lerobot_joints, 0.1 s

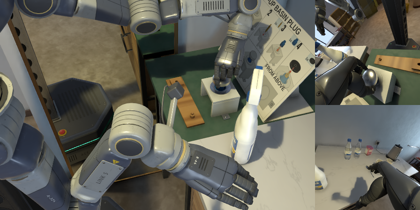R joints 2 21 1 128 -5 -100 30, 474 -214 270, 29 23 -93, 86 -49 14, 96, tips 15 -12 123, 21 106 124, 4 106 125, -13 107 122, -28 104 102. L joints 17 66 -27 23 55 -108 -122, 568 233 117, 0 0 -100, 49 87 0, 33, tips 16 -14 124, 15 -79 125, 6 -45 63, -10 -42 56, -22 -42 51. Torso joints 702. Base. Camera 349 -560 866, 1 68 -73, 100 -5 -4
{"right_j1.pos": 1.8, "right_j2.pos": 21.0, "right_j3.pos": 0.6, "right_j4.pos": 127.8, "right_j5.pos": -4.6, "right_j6.pos": -99.7, "right_j7.pos": 29.6, "right_grip.pos": 100, "right_thumb_x.pos": 15.0, "right_thumb_y.pos": -12.1, "right_thumb_z.pos": 123.1, "right_index_x.pos": 21.1, "right_index_y.pos": 105.7, "right_index_z.pos": 124.2, "right_middle_x.pos": 4.0, "right_middle_y.pos": 106.3, "right_middle_z.pos": 125.3, "right_ring_x.pos": -12.5, "right_ring_y.pos": 106.7, "right_ring_z.pos": 121.6, "right_little_x.pos": -28.1, "right_little_y.pos": 104.4, "right_little_z.pos": 102.2, "left_j1.pos": 17.1, "left_j2.pos": 66.1, "left_j3.pos": -27.0, "left_j4.pos": 23.0, "left_j5.pos": 55.4, "left_j6.pos": -107.7, "left_j7.pos": -122.1, "left_grip.pos": 34, "left_thumb_x.pos": 15.6, "left_thumb_y.pos": -14.0, "left_thumb_z.pos": 124.4, "left_index_x.pos": 15.0, "left_index_y.pos": -79.0, "left_index_z.pos": 125.4, "left_middle_x.pos": 6.4, "left_middle_y.pos": -44.6, "left_middle_z.pos": 62.9, "left_ring_x.pos": -10.4, "left_ring_y.pos": -41.9, "left_ring_z.pos": 56.3, "left_little_x.pos": -22.0, "left_little_y.pos": -41.8, "left_little_z.pos": 50.9, "t1.pos": 702.0, "forward.pos": 0.0, "left.pos": 0.0, "turn_left.pos": 0.0}

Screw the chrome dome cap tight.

{"right_j1.pos": 1.8, "right_j2.pos": 21.0, "right_j3.pos": 0.6, "right_j4.pos": 127.7, "right_j5.pos": -4.6, "right_j6.pos": -99.7, "right_j7.pos": 29.6, "right_grip.pos": 100, "right_thumb_x.pos": 14.9, "right_thumb_y.pos": -12.0, "right_thumb_z.pos": 123.1, "right_index_x.pos": 21.1, "right_index_y.pos": 105.6, "right_index_z.pos": 124.3, "right_middle_x.pos": 3.9, "right_middle_y.pos": 106.3, "right_middle_z.pos": 125.3, "right_ring_x.pos": -12.6, "right_ring_y.pos": 106.7, "right_ring_z.pos": 121.6, "right_little_x.pos": -28.2, "right_little_y.pos": 104.3, "right_little_z.pos": 102.2, "left_j1.pos": 16.9, "left_j2.pos": 66.4, "left_j3.pos": -27.0, "left_j4.pos": 22.6, "left_j5.pos": 55.3, "left_j6.pos": -107.9, "left_j7.pos": -122.4, "left_grip.pos": 18, "left_thumb_x.pos": 15.5, "left_thumb_y.pos": -25.8, "left_thumb_z.pos": 122.9, "left_index_x.pos": 16.1, "left_index_y.pos": -66.3, "left_index_z.pos": 123.8, "left_middle_x.pos": 6.4, "left_middle_y.pos": -44.6, "left_middle_z.pos": 62.9, "left_ring_x.pos": -10.6, "left_ring_y.pos": -42.1, "left_ring_z.pos": 56.2, "left_little_x.pos": -21.5, "left_little_y.pos": -41.8, "left_little_z.pos": 50.7, "t1.pos": 702.1, "forward.pos": 0.1, "left.pos": 0.0, "turn_left.pos": 0.0}
